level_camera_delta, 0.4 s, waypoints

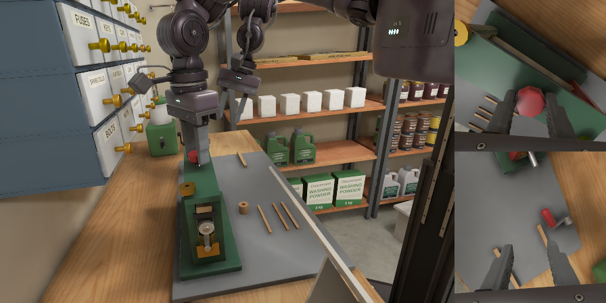R -6 176 695, -33 94 -8, -93 -31 19, 39. L -70 183 443, 0 100 0, -61 0 79, 34. Base. Camera 371, -2 38 93, 100 7 0

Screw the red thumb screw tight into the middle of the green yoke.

R500500500 L500498500500527500515 B500499500
